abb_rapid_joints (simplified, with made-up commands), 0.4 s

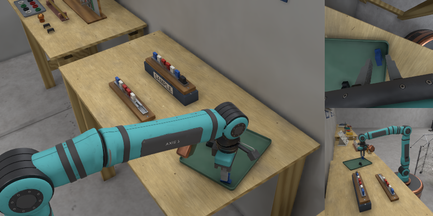R joints 22 2 101 0 77 -130, 629 -236 929, 0 0 -100, -96 -29 0, 32. Base. Camera -1 -618 1827, 54 54 -64, 66 -75 -8
MoveAbsJ [22.5,2.2,100.6,0.0,77.0,-129.6], v10, fine, tool0;
g_MoveTo 31.8;
Set_base [0.0,0.0,0.0];

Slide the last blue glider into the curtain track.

MoveAbsJ [22.5,2.3,101.6,0.0,75.8,-129.6], v30, fine, tool0;
Set_base [0.0,0.1,0.0];
